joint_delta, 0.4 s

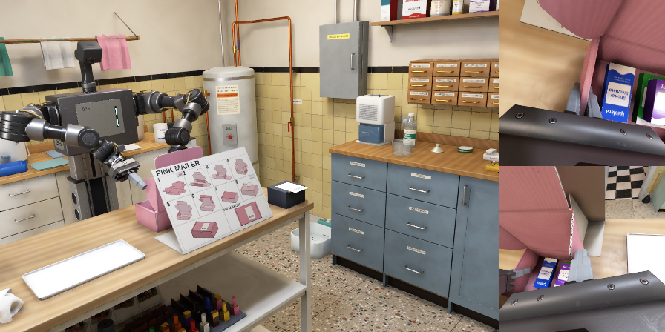R joints 96 29 -109 105 -35 -41 -50, 677 -106 179, 77 28 -57, 34 -94 0, 0. L joints 95 14 -123 88 -51 -21 -16, 647 141 40, 47 0 -88, 1 -100 0, 9. Torso joints 774. Base. Camera 2012 -767 643, -72 64 -28, 68 73 -5

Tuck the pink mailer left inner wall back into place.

R499498500495503503497500 L490494480486527501495499 B500500500
